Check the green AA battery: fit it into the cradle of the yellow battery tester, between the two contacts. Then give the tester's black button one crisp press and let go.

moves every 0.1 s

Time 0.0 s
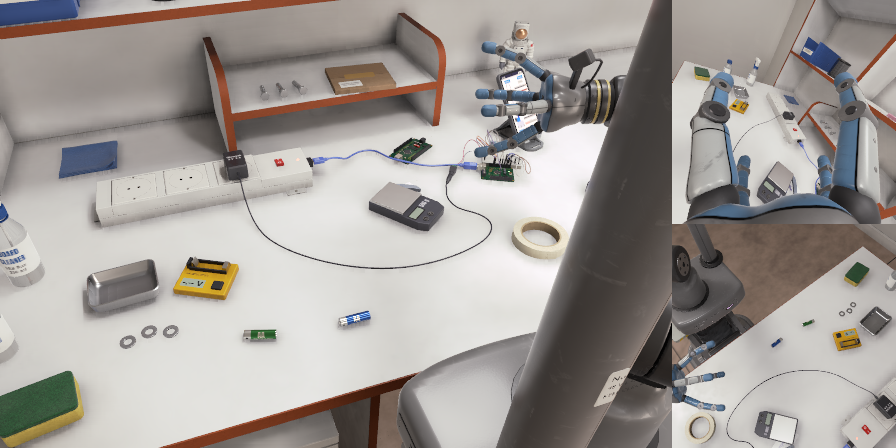C539 R552588427402507517519530594126t500427623i572500623m500572623r428500623e585539372

R500499499t500501500i499500500m500499500r501500500
R496501497500500498500t500512500i488500500m500488500r512500500
R490503494499500494500
R479507488497501486500t500511499i490500499m500490499r510500499
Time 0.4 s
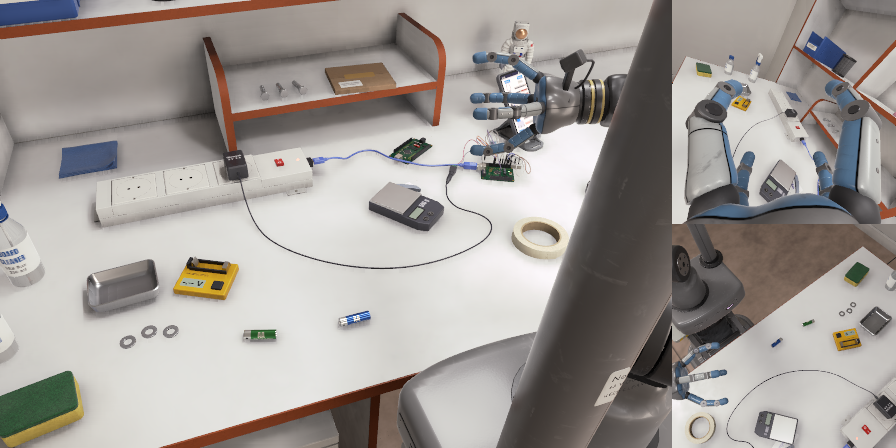C539 R549590425402514517521530593110t500438624i561500624m500561624r439500624e583537371

R467512481495502477500t500507499i490500499m500490499r510500499
R459516476494502470500t500506500i489500500m500489500r511500500
R456518475493503465500t500505500i488500500m500488500r512500500
R456519475493504464500t500505500i488500500m500488500r512500500
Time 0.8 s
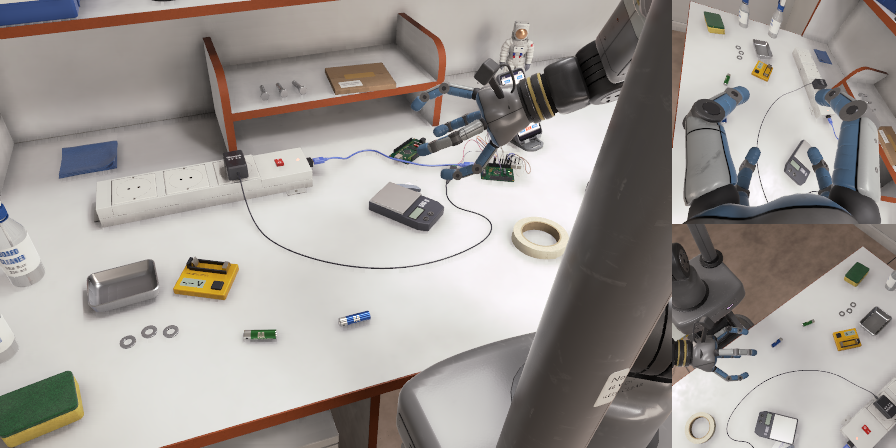C539 R531598416420557518538525589090t500446623i549500623m500549623r451500623e569526355

R456520475493504465500t500506500i488500500m500488500r512500500
R457521476493505468500t500508500i488500500m500488500r512500500
R457521478495506471500t500509500i488500500m500488500r512500500
R456521479496506475500t500509500i488500500m500488500r512500500
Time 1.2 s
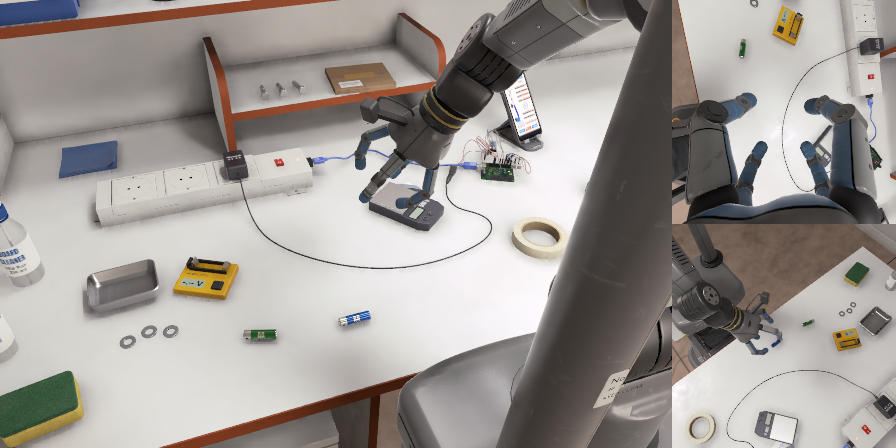C539 R513609406455588516553512584067t500455623i536500623m500536623r464500623e560522343

R455522478496505478500t500511500i488500500m500488500r512500500
R456525477497506480500t500512500i495500500m500495500r505500500
R457527477499506481500t500512500i495500500m500495500r505500500
R458528478499506482500t500509500i499500500m500499500r501500500
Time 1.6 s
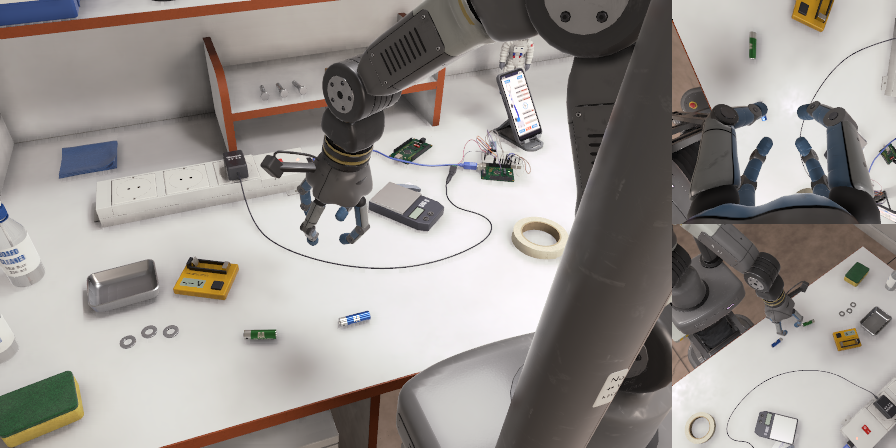C539 R494621396485598515561497579045t500469623i528500623m500528623r472500623e547526349

R459529479500506483500t500506498i486500496m500486496r514500496
R461532479501506484500t500505500i498500500m500498500r502500500
R463534480501506487500t500508498i488500496m500488496r512500496
R468536482502506491500t500516494i480500490m500480490r520500490
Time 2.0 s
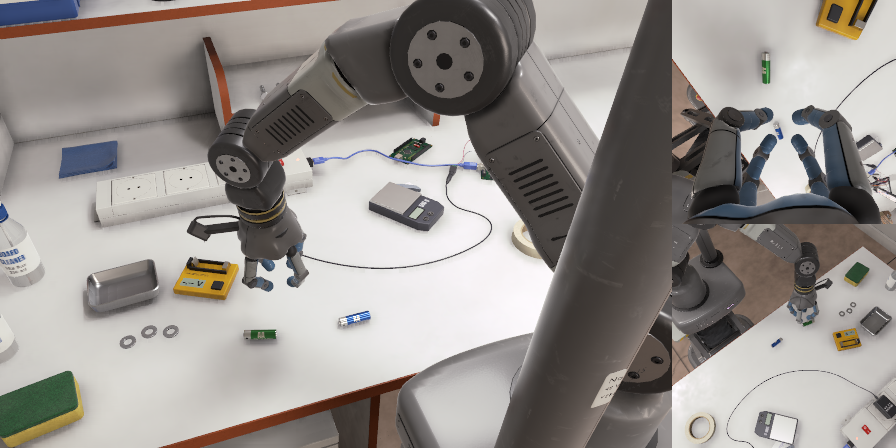C539 R477635388509598516566482573028t500477622i519500621m500519621r481500621e524538353

R473537485503505495500t500500501i504500501m500504501r496500501
R479535489503503498500
R487531493502502499500t500491504
R493525496502501500500
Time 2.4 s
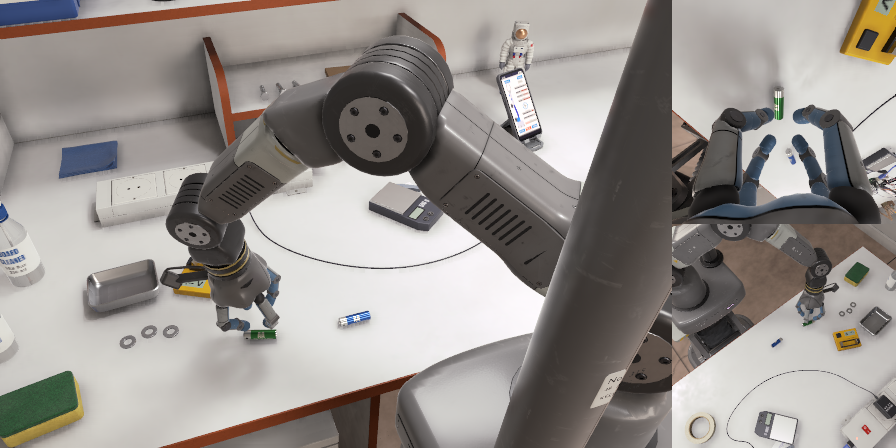C539 R469650384515597519568476569034t500476623i523500622m500523622r477500622e511551352

R497518498502500500500
R500511499
R501505500501500500500
hold
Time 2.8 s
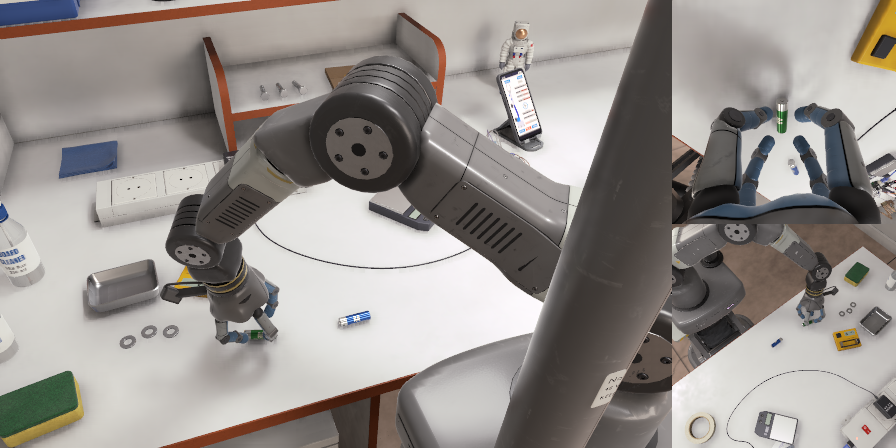C539 R468655384515597521568474569036t500475623i525500623m500525623r475500623e508555352

R501499499
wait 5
R502498499
R502497499
hold
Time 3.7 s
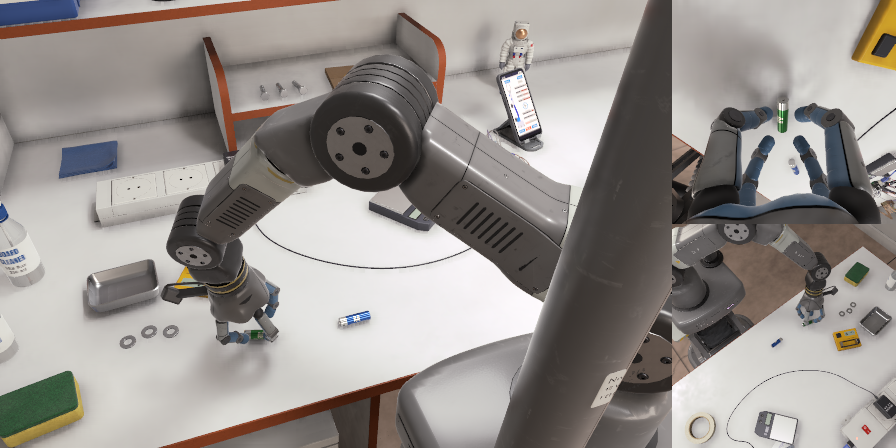C539 R469655383515597521568474569036t500475623i525500623m500525623r475500623e508555352

hold
R501500500
R502502502500501500500
R503505503500502500500
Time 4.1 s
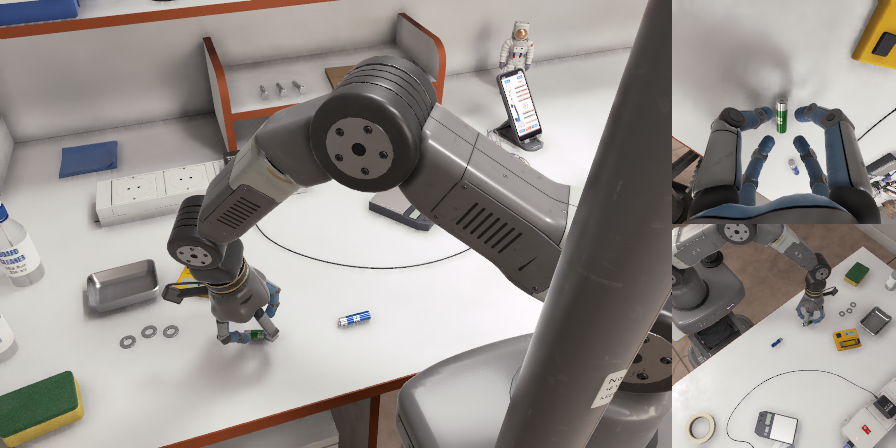C539 R469656384515597521569474568036t500475623i525500623m500525623r475500623e508555353

R502508502500502500500
R501510501
R501508500500501500500
R502505500
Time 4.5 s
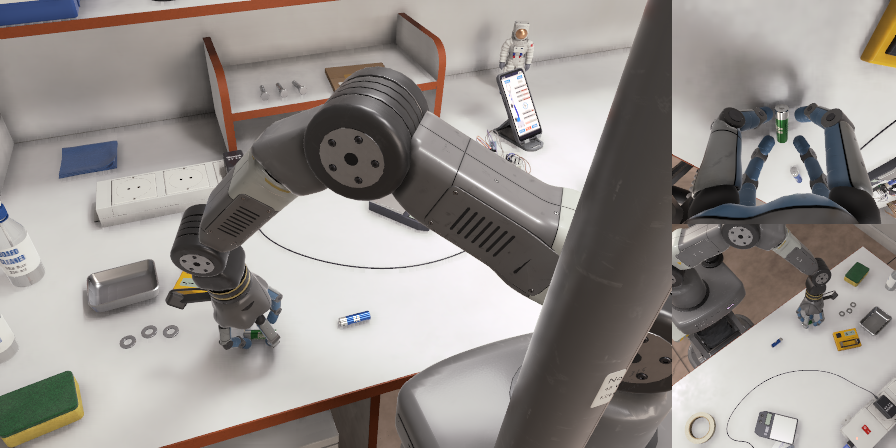C539 R469660384516597520570474567036t500475623i525500623m500525623r475500623e507558354

hold
hold
Rt500504500i496500500m500496500r504500500
R502502499
Rt500504500i496500500m500496500r504500500
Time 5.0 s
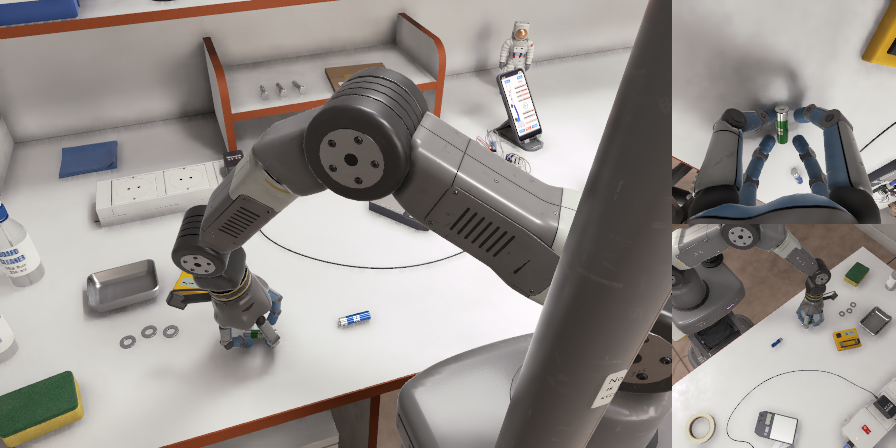C539 R469660384516597520570475567030t500479622i522500623m500522623r478500623e507559354

Rt500503500i496500500m500496500r504500500
R501500500t500503501i496500500m500496500r504500500
Rt500503501i496500500m500496500r504500500
Rt500501501i495500500m500495500r505500500
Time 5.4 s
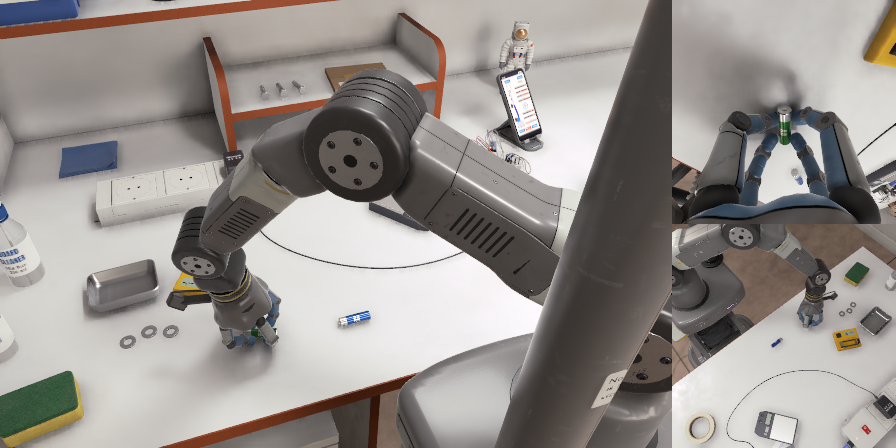C539 R469660384516597520570475567021t500484623i519500623m500518623r482500623e507559354

Rt500497501i501500500m500495500r505500500
Rm500497500r505500500
Rm500501499r505500500
Rt500502499i495500498m500496498r503500498
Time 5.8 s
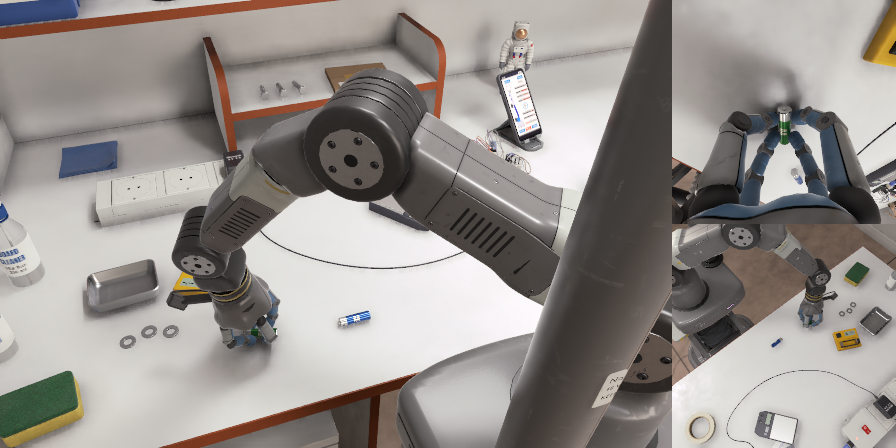C539 R469660385516597520570474567020t500483623i520500623m500516624r486500624e507559354

Rt500506498i489500496m500490496r508500496
hold
Ri490500496m500489495r509500495
Rt500505498i489500496m500487494r511500494
Rt500506497i488500495m500486493r513500493
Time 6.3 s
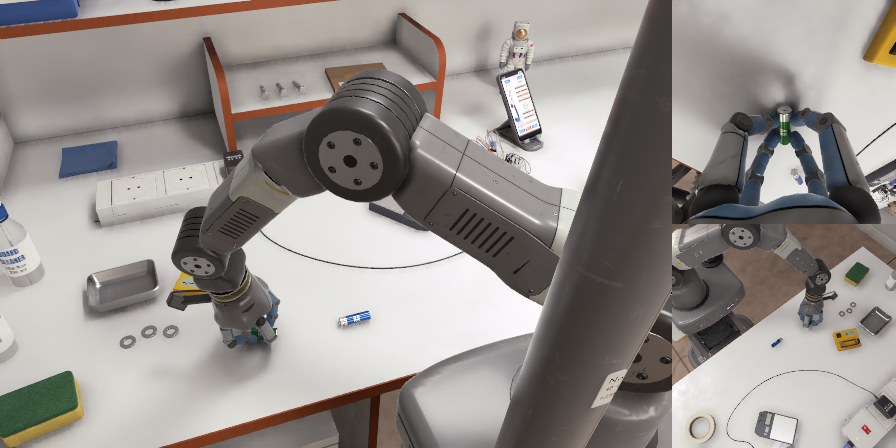C539 R469660385516597520570474567017t500485622i517500623m500516623r486500623e507559354

Rt500507496i487500494m500485492r514500492
Rt500508496i486500493m499483491r515500491
hold
R501498499
R501495500500498500500m499483491r514500492
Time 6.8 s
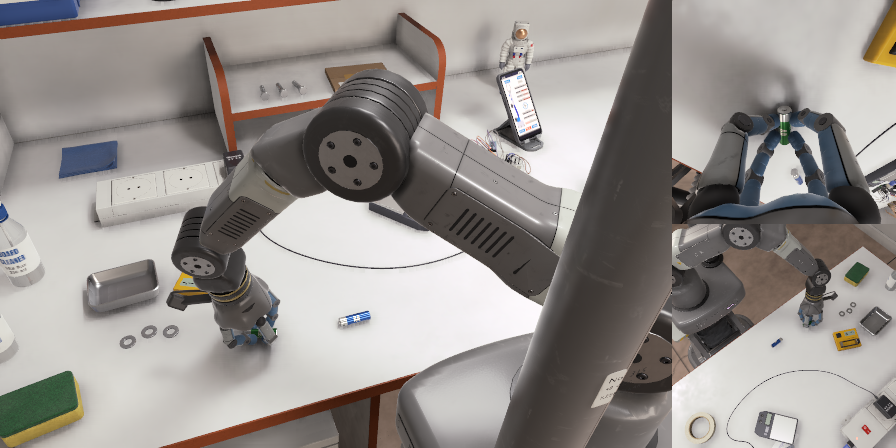C539 R469660384516597520570474567017t500485622i516500623m500516623r486500623e507559354

R500490501499495499500
R498483504498487497500m499483491
R495478508497478496500m499483491
R491478513495467495500i487501494m498483491
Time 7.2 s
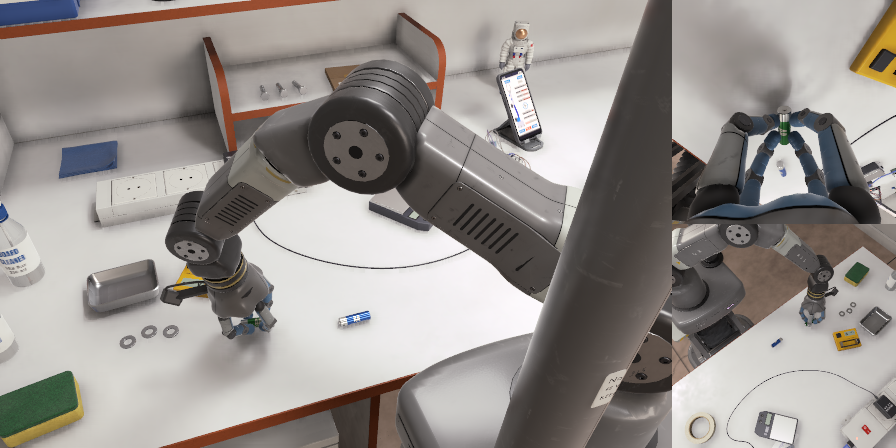C539 R468654386516597521555474579017t500485622i516500623m500516623r486500623e508556354

R489481516495458494500i487501494m498483491
R489485518496454495500i487501494m498483491r514501493
R488488519497452497500i487501494m498483491r514501493
R487490520499452498500i487501494m498483491r514501493
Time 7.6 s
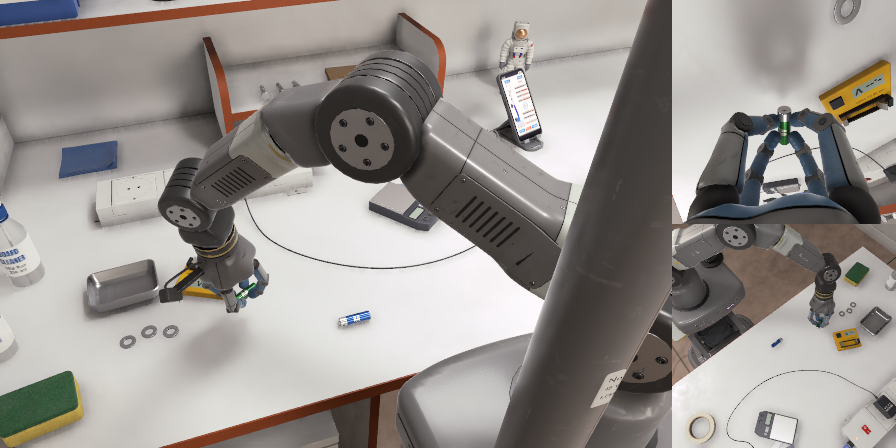C539 R462648394508597523492478597017t500485622i516500623m500516623r486500623e510555356

R487492521500452497500i487501494m497483491r515501492
R486494521502452497500i487501494m497483491r515501492
R486496521504452497500i487501494m497483491r515501492
R486497521505452496500i487501494m497483491r514501492
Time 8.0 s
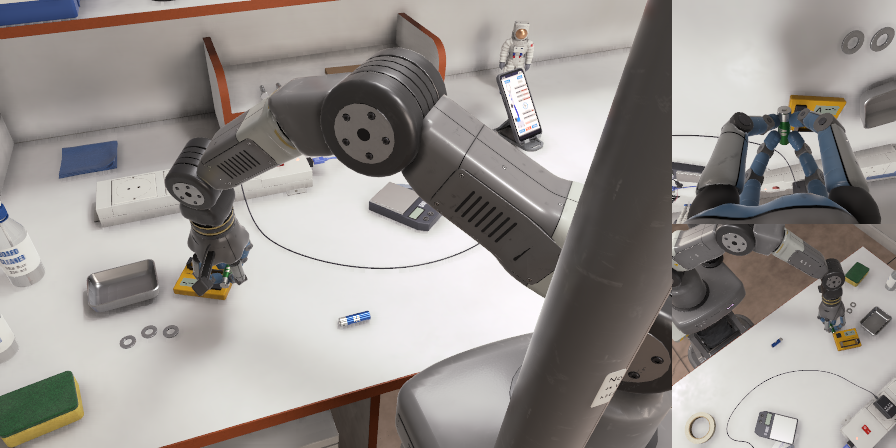C539 R456646404495596526430478568016t500485622i516500623m500516623r486500623e511557360

R486499521507452495500t499507497i487501494m497483491r514501492
R486501521509453495500t499507497i488501494m497483491r515501492
R487502521510453495500t499507497i488501494m497483491r514501493
R488504519511454495500i488501494m497483490r514501492
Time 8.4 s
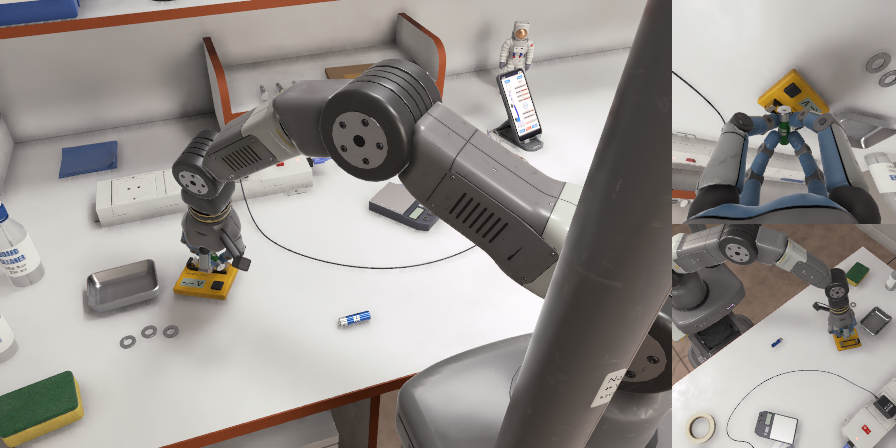C539 R449646413482594529402481503017t500485622i516500623m500516623r486500623e510561364

R489506516512456495500i488501494m496483490r514501492
R493508512511463494500t499507497i489501495m496483491r514501493
R496508507509472494500t499507496i489501495m496483490r514501492
R498505503506483496500t499507496i489501495m496483490r514501492
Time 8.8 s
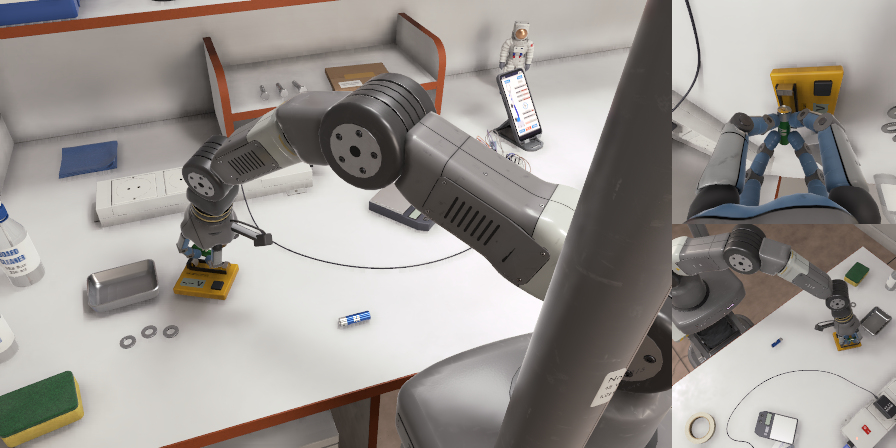C539 R445650419474591531414493449017t500485622i516500622m500515623r486500623e510566367

R501502500503492498500t499507496i489501495m496483490r514501492
R501500500i490501495m496483490r514501492
Rt499507497i490501495m496483490r514501492
Rt499507497i490501495m496483490r514501492
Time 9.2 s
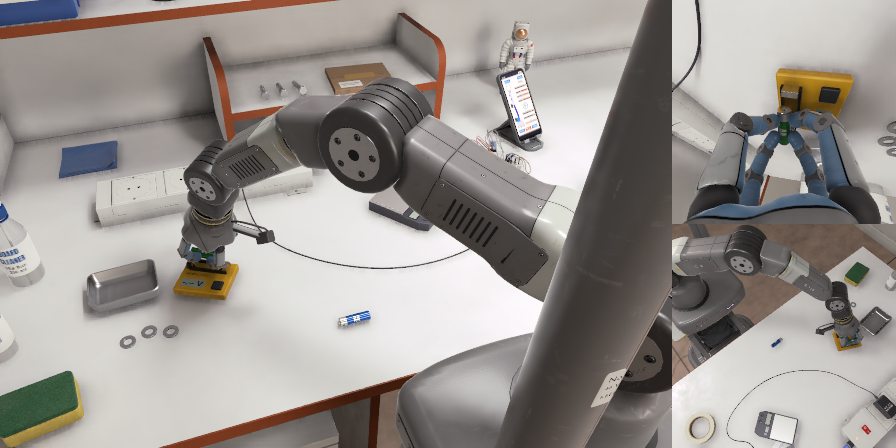C539 R445651419473591532418496443016t500485622i516500622m500515623r485500623e510567367

Rt499507497i490501496m496483490r514501493
Rt500508496i486500493m500484492r515500492
hold
R502499499
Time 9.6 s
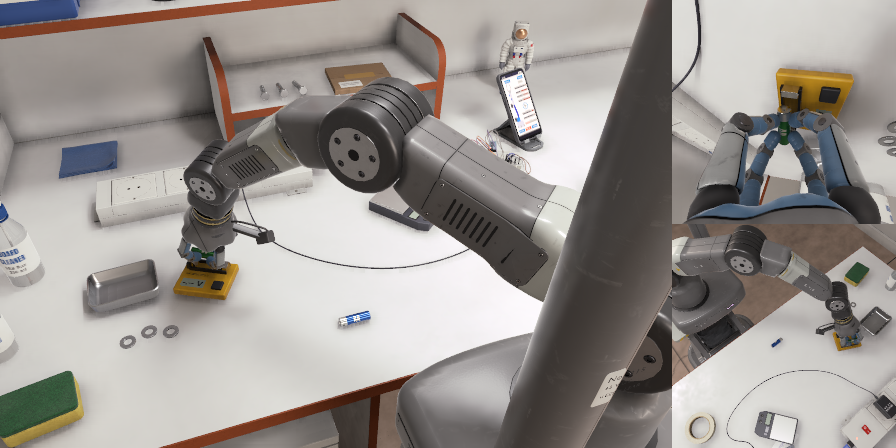C539 R445651419473591532418496443016t500485622i516500622m500515623r485500623e510567367

R503500498499500500500
R503500497499500499500
R503502498
R502504499
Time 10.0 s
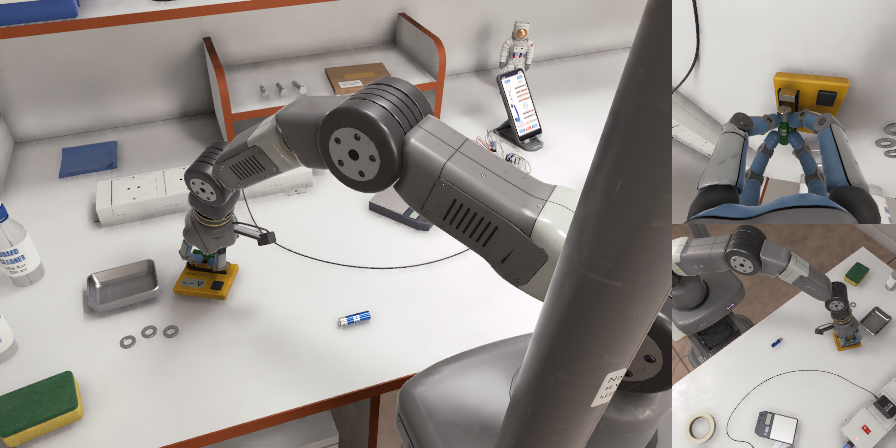C539 R445652419474591531418496443016t500485622i515500622m500515623r485500623e510567367

R502503499
R502501499500500499500
R501501500499500495500
R499501500498500491500
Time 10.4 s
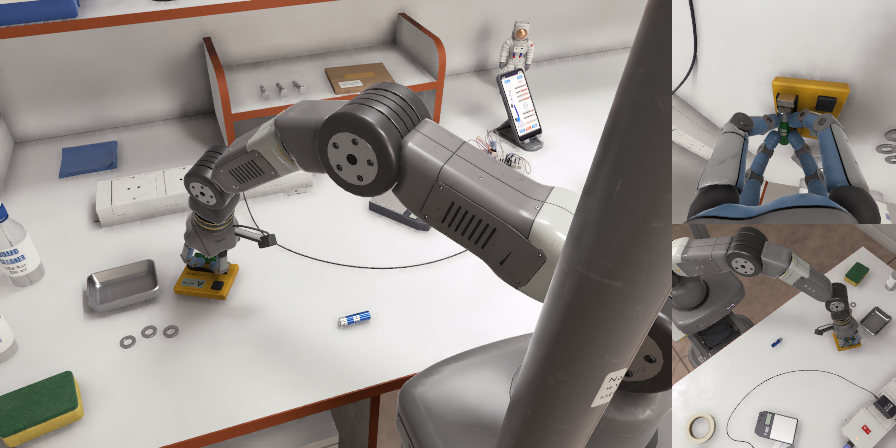C539 R446654419477592530418498443016t500485622i515500622m500515623r485500623e509569367

R498501500498500489500
R498501500498500490500
R500501499499500494500
hold
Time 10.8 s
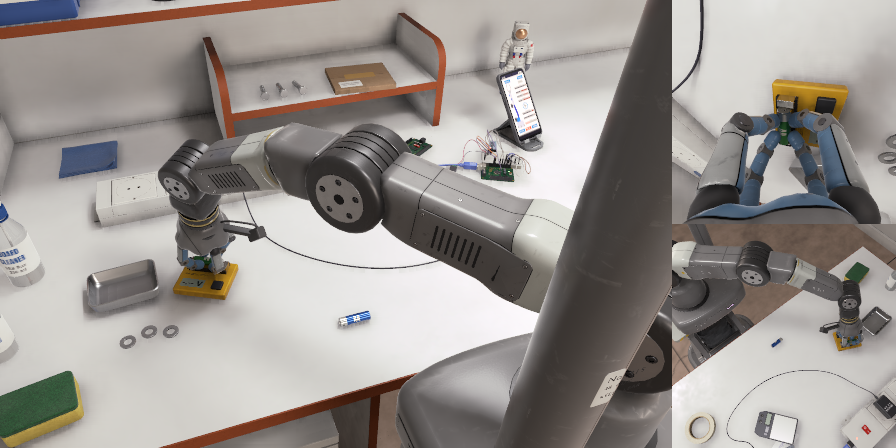C539 R445655419490596528418508443016t500485622i515500622m500515623r485500623e506580368

hold
R501498500t500506497i490500495m500488494r511500494
R501497500t500502499i497500498m500496498r504500498
Rt500499500i501500500m500501500r499500500
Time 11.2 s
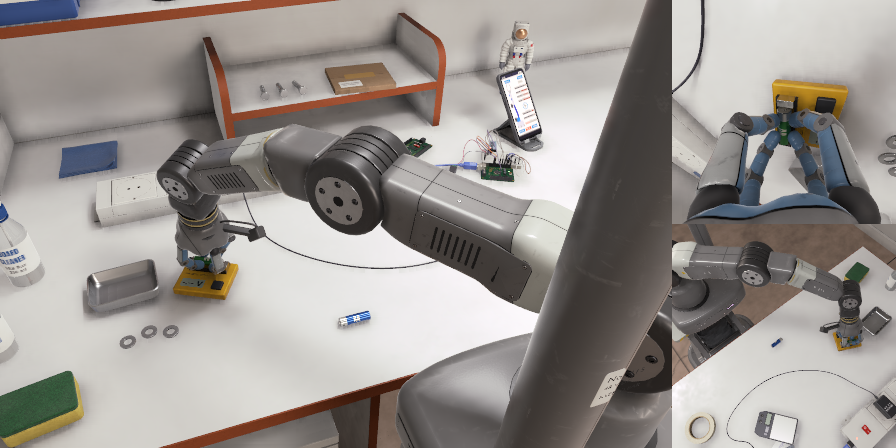C539 R445655419490596528418508443017t500485622i516500622m500516623r485500623e506580367

R501496499t500497500i503500500m500503500r497500500
R501493499t500495500i504500500m500506500r494500500
R501490500501500502500t500494500i506500500m500507500r492500500
R499489503502500503500i504500500m500505500r494500500
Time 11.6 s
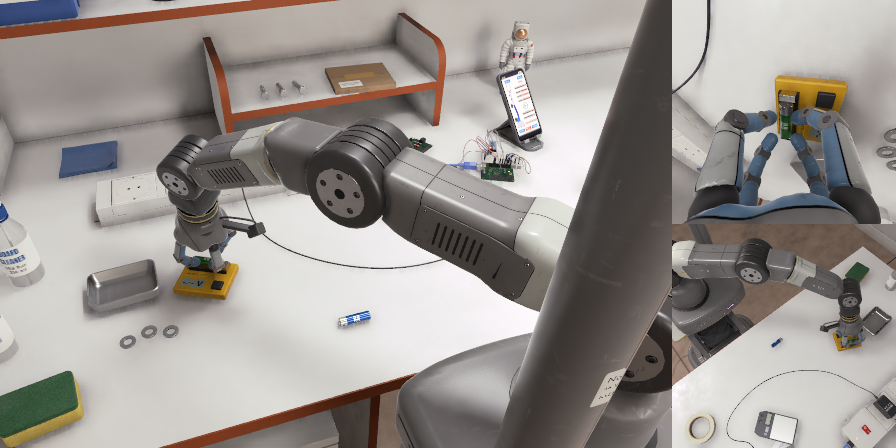C539 R445652419488595529418507443028t500479622i521500623m500521623r480500623e506578367

R497490506503500504500t500498501
R496492508503500505500t500499501
R496495507503500504500
R497500505502500503500i500500501
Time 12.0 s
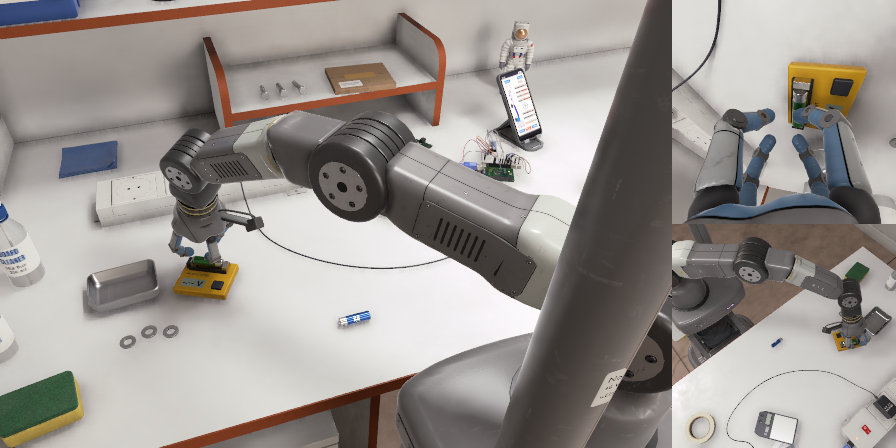C539 R442650422483593533418505443032t500478623i522500623m500523623r477500623e507576368

R499504503
R501506501
R501507500
hold
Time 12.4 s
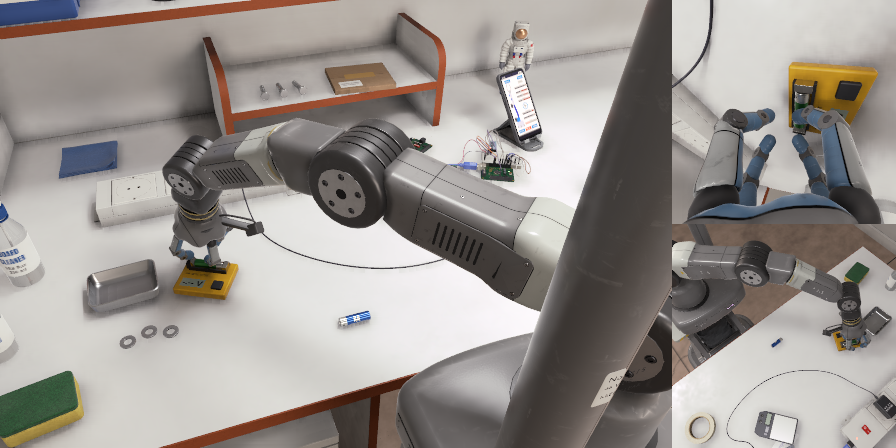C539 R442653423482593533418504443032t500477623i520500622m500523623r477500623e507579368

R501501499i502500500
hold
Ri504500501
hold
R501496499i505500502
R501493498
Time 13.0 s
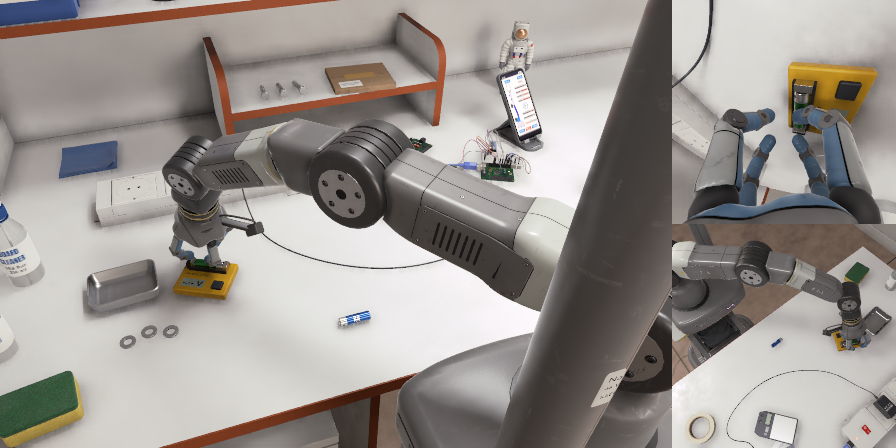C539 R442652423482593533418504443032t500477623i523500623m500523623r477500623e507579368

R503492493498502502500
R504493487495504504500i499500500
R505494484492505507500
R505497482488507509500
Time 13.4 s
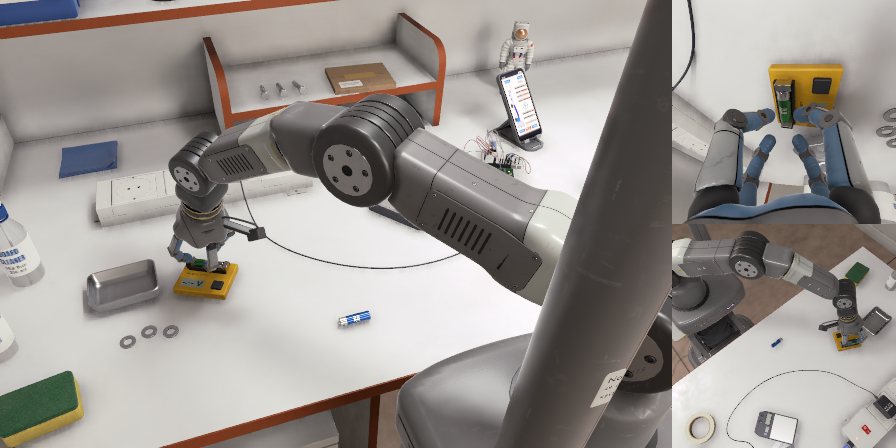C539 R443650417477594526414493449032t500477623i523500623m500523623r477500623e508571367

R505499482486508509500
R505500482486508508500
R506502482486508508500
R505504483486508508500
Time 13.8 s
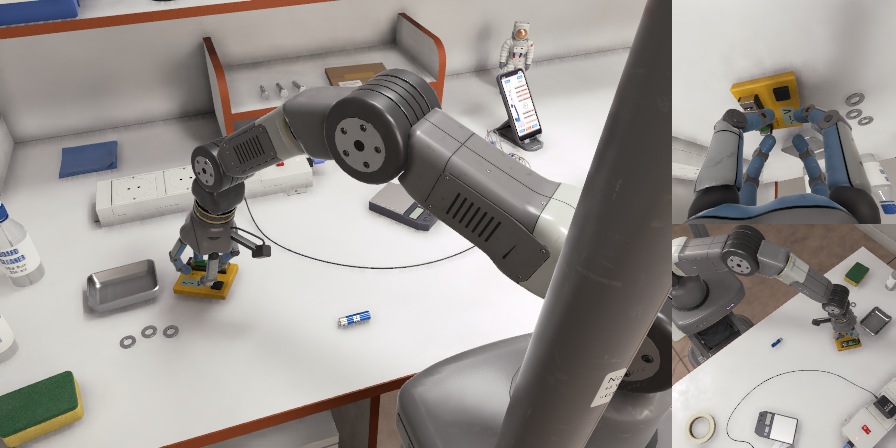C539 R444651409467594509411473463032t500477623i523500623m500523623r477500623e511565368

R504505487489506506500
R503505493492504504500
R502507496
R502508498
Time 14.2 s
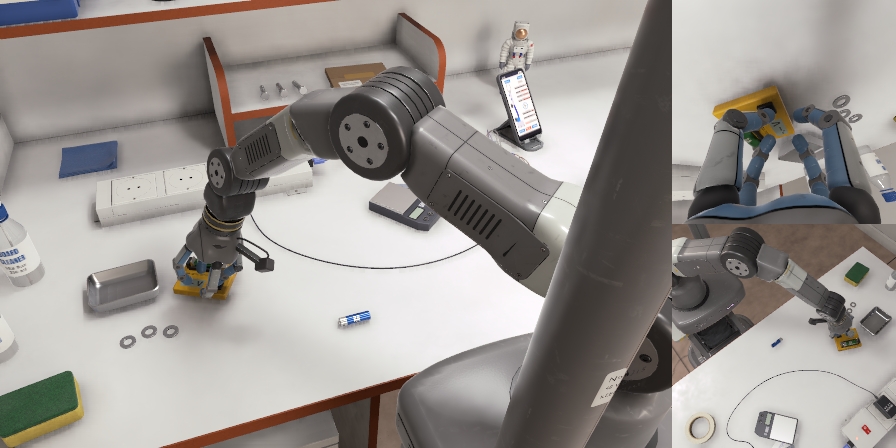C539 R445655406463593502411465471032t500478623i523500623m500523623r477500623e512565370

R501506499
R501502500
R501494499
R501487499t500497501
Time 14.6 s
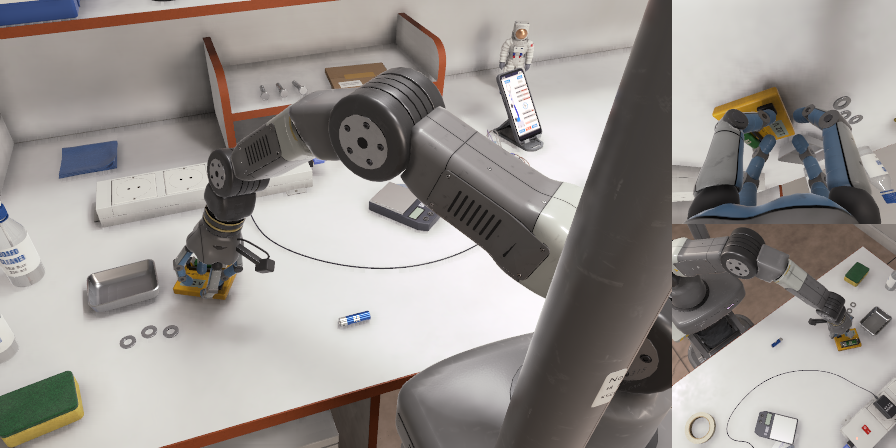C539 R445654406463593502411465471031t500478623i523500623m500523623r477500623e512565370

R501488499
Rt500499500
R501498500
Rt500501500
